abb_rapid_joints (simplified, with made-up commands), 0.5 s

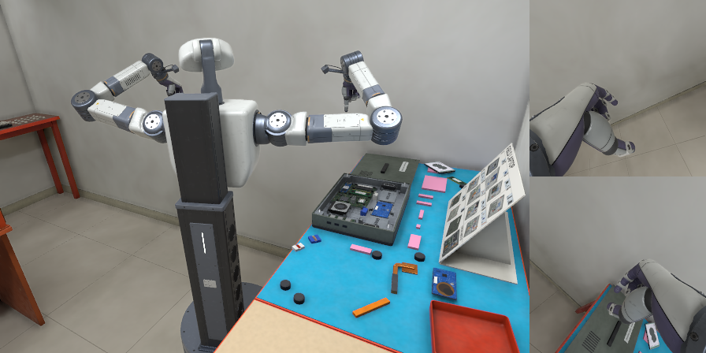R joints 133 91 -98 113 87 -88 26, 439 -451 287, 0 1 -100, 100 -7 0, 10, tips 15 29 125, 15 65 126, 6 44 74, -10 41 66, -22 39 60. L joints 142 78 -110 117 96 -81 29, 460 341 304, 0 0 -100, -99 17 0, 51, tips 15 -2 125, 15 -92 125, 6 -43 75, -10 -40 66, -22 -39 59. Torso joints 602. Base. Camera -1025 -419 628, 89 21 -41, 21 -98 -5
T_ROB_R: MoveAbsJ [132.7,90.7,-98.3,113.5,86.9,-88.4,26.2], v10, fine, tool0;
T_ROB_R: g_MoveTo 10.3;
T_ROB_R: Set_thumb [15.1,28.9,124.5];
T_ROB_R: Set_index [15.0,64.5,125.6];
T_ROB_R: Set_middle [6.2,43.8,74.1];
T_ROB_R: Set_ring [-10.0,40.6,66.3];
T_ROB_R: Set_little [-21.6,39.2,59.9];
T_ROB_L: MoveAbsJ [142.0,78.0,-109.9,116.5,95.6,-80.8,29.4], v10, fine, tool0;
T_ROB_L: g_MoveTo 51.0;
T_ROB_L: Set_thumb [15.2,-1.5,124.6];
T_ROB_L: Set_index [15.3,-91.6,125.5];
T_ROB_L: Set_middle [6.5,-43.4,74.5];
T_ROB_L: Set_ring [-10.0,-40.2,65.9];
T_ROB_L: Set_little [-21.6,-38.8,59.4];
Set_torso [601.5];
Set_base [0.0,0.0,0.0];

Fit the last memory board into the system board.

T_ROB_R: MoveAbsJ [133.7,101.9,-102.0,104.5,74.8,-87.6,20.8], v300, fine, tool0;
T_ROB_R: g_MoveTo 10.5;
T_ROB_R: Set_thumb [15.0,29.3,124.2];
T_ROB_R: Set_index [15.5,65.2,125.4];
T_ROB_R: Set_middle [5.6,43.6,74.2];
T_ROB_R: Set_ring [-10.0,40.6,66.7];
T_ROB_R: Set_little [-21.4,39.2,60.4];
T_ROB_L: MoveAbsJ [141.9,78.0,-109.9,116.6,95.6,-80.8,29.4], v10, fine, tool0;
T_ROB_L: g_MoveTo 51.3;
T_ROB_L: Set_thumb [15.3,-1.5,124.6];
T_ROB_L: Set_index [15.5,-91.4,125.4];
T_ROB_L: Set_middle [6.6,-43.2,73.9];
T_ROB_L: Set_ring [-10.0,-40.2,66.0];
T_ROB_L: Set_little [-21.4,-39.3,59.6];
